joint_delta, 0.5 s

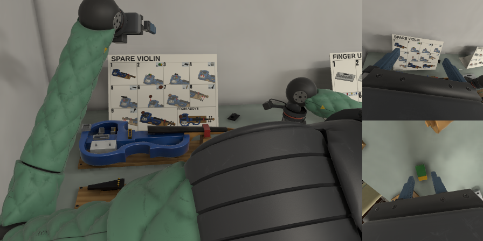R joints 41 40 -48 114 -121 101 -5, 693 -169 903, 6 10 -99, 87 -50 0, 44. L joints 39 38 -9 122 -131 75 16, 806 290 1284, 85 -39 -36, -40 -92 6, 110. Torso joints 743. Base. Camera -127 373 1503, 86 -21 -47, -23 -97 1

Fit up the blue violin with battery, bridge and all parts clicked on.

R486498487490481478496500 B500500500
